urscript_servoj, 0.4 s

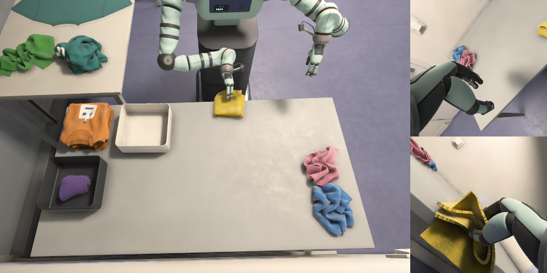R joints 62 26 -89 115 21 -133 148, 463 -8 786, 64 -2 -77, 77 -2 64, 7, tips 13 31 103, 18 49 105, 4 50 104. L joints 35 61 8 130 113 -135 87, 446 311 961, -9 0 -100, -99 8 9, 39, tips 13 -14 104, 18 -65 105, 3 -65 105. Torso joints 175. Base. Camera 1140 -103 1797, -42 -2 -91, 1 100 -3
servoj([1.0808, 0.4502, -1.5453, 2.0026, 0.3645, -2.3178, 2.5786]) # right
rq_move(234) # right
set_thumb([0.013, 0.031, 0.103]) # right
set_index([0.018, 0.049, 0.105]) # right
set_middle([0.004, 0.050, 0.104]) # right
servoj([0.6076, 1.0574, 0.1449, 2.2764, 1.9784, -2.3546, 1.5133]) # left
rq_move(132) # left
set_thumb([0.013, -0.014, 0.104]) # left
set_index([0.018, -0.065, 0.105]) # left
set_middle([0.003, -0.065, 0.105]) # left
set_torso([0.175])
set_base([0.000, 0.000, 0.0000])

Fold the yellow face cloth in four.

servoj([1.0891, 0.4690, -1.5757, 2.0372, 0.3354, -2.3071, 2.5750]) # right
rq_move(245) # right
set_thumb([0.013, 0.028, 0.103]) # right
set_index([0.018, 0.052, 0.105]) # right
set_middle([0.003, 0.054, 0.105]) # right
set_thumb([0.013, -0.013, 0.104]) # left
set_index([0.018, -0.066, 0.105]) # left
set_base([0.000, 0.000, 0.0001])
